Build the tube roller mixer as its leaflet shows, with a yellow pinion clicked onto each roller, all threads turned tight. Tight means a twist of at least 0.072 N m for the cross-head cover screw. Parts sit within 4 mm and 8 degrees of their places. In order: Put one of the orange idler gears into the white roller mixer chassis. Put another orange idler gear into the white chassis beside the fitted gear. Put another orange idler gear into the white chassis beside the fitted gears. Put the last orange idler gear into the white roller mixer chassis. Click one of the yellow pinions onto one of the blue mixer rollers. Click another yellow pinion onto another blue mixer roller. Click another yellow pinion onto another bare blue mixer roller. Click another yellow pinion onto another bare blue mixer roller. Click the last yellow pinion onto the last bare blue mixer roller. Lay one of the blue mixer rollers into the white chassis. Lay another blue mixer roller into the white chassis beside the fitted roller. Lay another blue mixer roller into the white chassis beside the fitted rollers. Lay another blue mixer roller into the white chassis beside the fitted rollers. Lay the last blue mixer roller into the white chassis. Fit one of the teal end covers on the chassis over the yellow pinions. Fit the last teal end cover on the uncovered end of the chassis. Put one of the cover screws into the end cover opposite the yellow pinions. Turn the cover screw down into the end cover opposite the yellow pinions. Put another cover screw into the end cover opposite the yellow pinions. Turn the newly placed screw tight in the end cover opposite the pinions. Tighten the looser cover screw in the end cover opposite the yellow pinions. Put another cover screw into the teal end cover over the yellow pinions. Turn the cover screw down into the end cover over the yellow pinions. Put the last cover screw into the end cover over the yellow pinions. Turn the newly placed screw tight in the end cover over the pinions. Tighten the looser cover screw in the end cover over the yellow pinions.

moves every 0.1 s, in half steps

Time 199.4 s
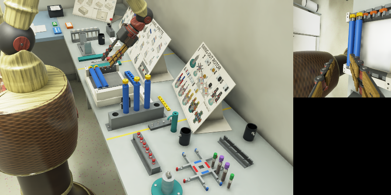C535 R457663560437577491569561539040e445530524

R547454384540516500500
R547452381537514499500
R546452382537514499500
R547452384538514501500
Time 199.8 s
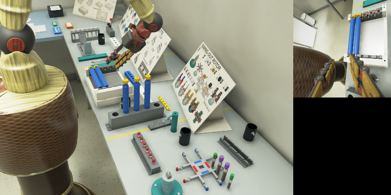C535 R467654537438576520574548547040e445521500

R547454384538514501500
R548454382538514501500
R548452382538514501500
R548454382540516500500
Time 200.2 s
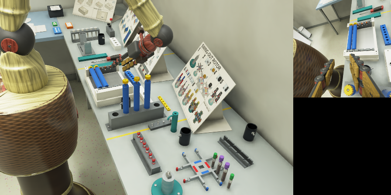C535 R475646517441568543579536550040e447519479

R548464385543516500500
R544500396548518501500
R537544411554520501500
R524590446551520501500
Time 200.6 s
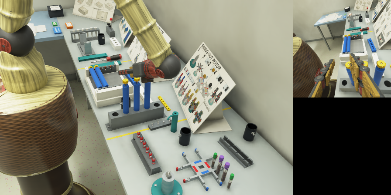C535 R485644492450547573586517548040e456529459

R511614479546518500500
R498618501538514501500
R493608508533512500500
R495588506524510499500
